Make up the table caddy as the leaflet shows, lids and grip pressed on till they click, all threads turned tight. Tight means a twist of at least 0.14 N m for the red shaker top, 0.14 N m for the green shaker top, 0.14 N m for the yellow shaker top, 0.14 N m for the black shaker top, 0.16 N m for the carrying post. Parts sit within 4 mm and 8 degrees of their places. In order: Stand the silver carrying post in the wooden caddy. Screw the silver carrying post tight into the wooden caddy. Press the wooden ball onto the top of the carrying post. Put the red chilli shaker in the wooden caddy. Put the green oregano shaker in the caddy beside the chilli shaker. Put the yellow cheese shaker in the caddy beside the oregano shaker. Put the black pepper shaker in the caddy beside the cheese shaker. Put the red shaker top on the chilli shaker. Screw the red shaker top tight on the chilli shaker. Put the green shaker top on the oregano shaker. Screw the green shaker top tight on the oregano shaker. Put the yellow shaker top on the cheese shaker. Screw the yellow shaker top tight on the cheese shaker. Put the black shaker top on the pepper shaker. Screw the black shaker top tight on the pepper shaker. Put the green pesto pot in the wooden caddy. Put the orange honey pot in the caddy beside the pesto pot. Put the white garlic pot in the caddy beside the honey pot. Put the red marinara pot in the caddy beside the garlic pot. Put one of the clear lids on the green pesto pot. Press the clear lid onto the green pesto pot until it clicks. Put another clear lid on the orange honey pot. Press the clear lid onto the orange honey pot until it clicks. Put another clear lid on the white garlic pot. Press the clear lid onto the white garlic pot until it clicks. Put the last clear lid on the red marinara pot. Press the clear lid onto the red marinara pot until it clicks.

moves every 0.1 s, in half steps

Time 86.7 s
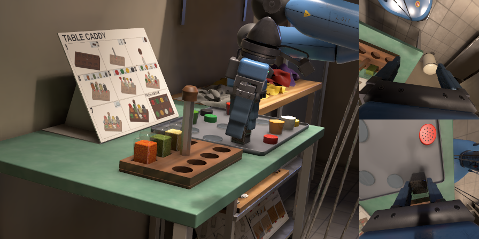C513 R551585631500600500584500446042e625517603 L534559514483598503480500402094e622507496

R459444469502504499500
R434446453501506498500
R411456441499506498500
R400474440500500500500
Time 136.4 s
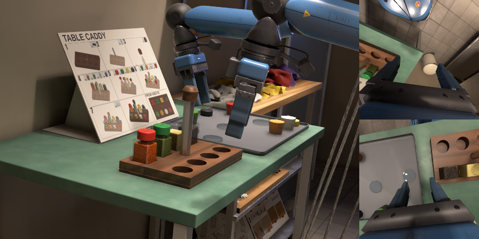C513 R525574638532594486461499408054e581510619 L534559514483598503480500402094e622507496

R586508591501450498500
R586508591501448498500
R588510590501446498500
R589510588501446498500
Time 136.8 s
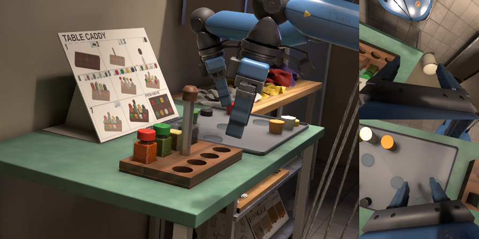C513 R545576658536593499499499400054e593514620 L534559514483598503480500402094e622507496

R591510585503444497500
R591510585503442497500
R593508587503442497500
R593508585503442497500
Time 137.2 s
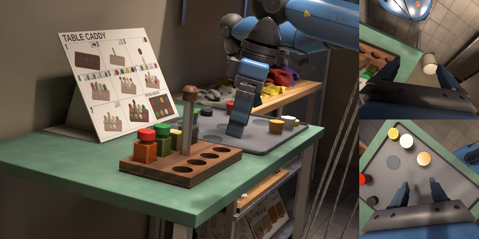C513 R565578677535593515541499409054e605516616 L534559514483598503480500402094e622507496

R592510583504442499500
R592510583504442499500
R592510583504440499500
R590512581504442499500
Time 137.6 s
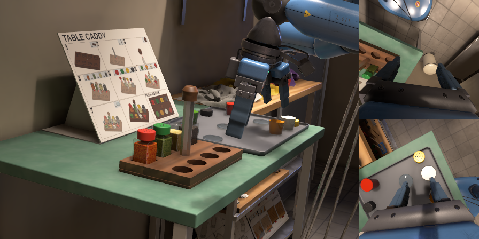C513 R586580695525592530576500435054e613517611 L534559514483598503480500402094e622507496

R577524569504452499500
R560534553504462499500
R533536532502476499500
R510530514
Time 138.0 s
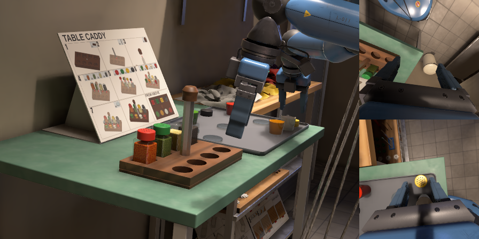C513 R599587707516592536592500460054e614517611 L534559514483598503480500402094e622507496

R501516504
R500504500502500499500
hold
hold
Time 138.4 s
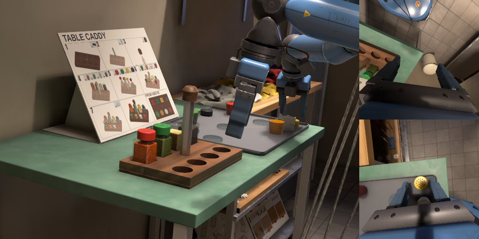C513 R599589707516591537592500460054e614517611 L534559514483598503480500402094e622507496

hold
R502514499
R505528496
R505532496
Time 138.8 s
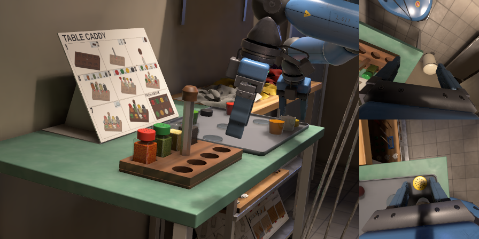C513 R599591707516591537592500460054e614517611 L534559514483598503480500402094e622507496

R501530498
R500518500
hold
hold
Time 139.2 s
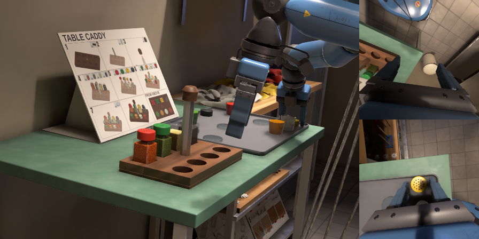C513 R600596707516591537592500460054e613517613 L534559514483598503480500402094e622507496

hold
hold
R499500498500500500481
hold
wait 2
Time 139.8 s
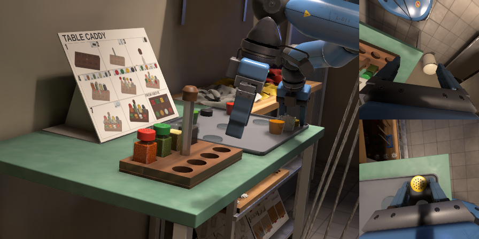C513 R600596706516591537592500460044e613517612 L534559514483598503480500402094e622507496

hold
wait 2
R500498500500500500494
hold
R500500500
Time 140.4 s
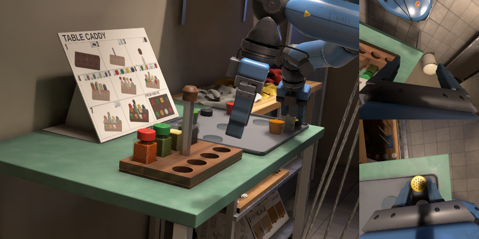C513 R600596706516591537592500460039e614517612 L534559514483598503480500402094e622507496

hold
R500498500
R500486500
R500470500
R492450494500502500500
